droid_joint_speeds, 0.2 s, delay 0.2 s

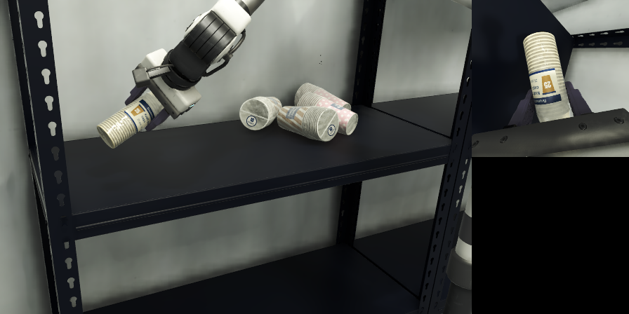R joints -17 109 -117 107 -129 69 12, 599 503 719, 65 33 -69, 52 46 72, 50. Torso joints 466. Camera -269 739 985, 83 -42 -37, -44 -90 2

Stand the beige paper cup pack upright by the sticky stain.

[-0.14, -0.02, -0.18, -0.08, -0.39, 0.06, -1.16, 0.57, 0.005]
